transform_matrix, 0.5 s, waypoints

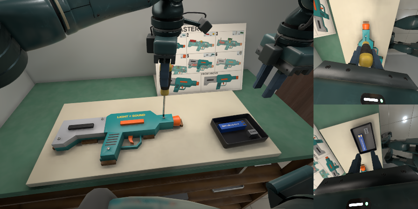R 317 -394 221, 0 0 -100, -98 20 0, 30. L 436 -163 227, 0 0 -100, -90 43 0, 29. Base. Head -19 43. Camera 108 -27 460, 69 -24 -68, -33 -95 0
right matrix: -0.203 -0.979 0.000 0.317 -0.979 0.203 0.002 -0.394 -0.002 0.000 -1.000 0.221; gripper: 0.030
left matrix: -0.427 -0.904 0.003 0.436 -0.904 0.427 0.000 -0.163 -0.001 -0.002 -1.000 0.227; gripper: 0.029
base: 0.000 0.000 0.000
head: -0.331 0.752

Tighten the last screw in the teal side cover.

right matrix: -0.203 -0.979 0.000 0.317 -0.979 0.203 0.003 -0.394 -0.003 0.000 -1.000 0.221
left matrix: 0.671 -0.742 0.004 0.434 -0.742 -0.671 -0.009 -0.163 0.009 0.004 -1.000 0.228; gripper: 0.000
